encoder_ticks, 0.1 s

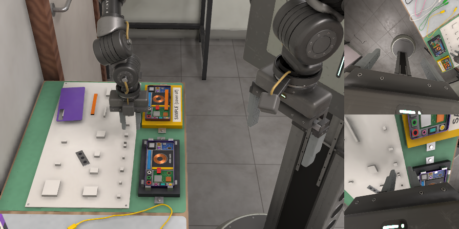R joints 71 67 -111 120 -59 -25 87, 323 -414 56, 0 0 -100, -77 64 0, 32. L joints 129 21 -93 129 -74 35 -157, 368 120 446, 0 0 -100, 0 -100 0, 110. Torso joints 865. Base. Camera 840 398 957, -48 -57 -67, -77 63 1
2856,2807,781,3416,1379,1762,3043,32,3512,2288,991,3521,1208,2442,257,110,865,0,0,2048

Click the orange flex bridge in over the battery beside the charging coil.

2859,2898,784,3333,1427,1833,2869,31,3512,2287,990,3521,1208,2441,257,110,866,0,0,2048
